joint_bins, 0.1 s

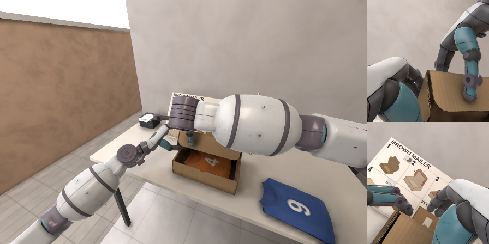R joints 120 18 -87 111 35 -99 93, 743 119 208, 30 -3 -95, 95 -11 30, 90, tips 20 5 154, 30 115 155, 6 115 154. L joints 44 42 -14 110 114 -18 -33, 756 178 157, 46 -81 -37, -62 1 -79, 60, tips 22 -21 152, 30 -102 155, 6 -102 155. Torso joints 371. Base. Head 17 29. Camera 242 26 547, 84 25 -49, 29 -96 0

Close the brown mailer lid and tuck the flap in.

125 133 136 124 148 129 119 193 128 128 128 128 128 128 128 128 128 126 127 129 127 129 127 126 134 128 130 128 128 126 128 128 125 128 130 128 128 128 128 128
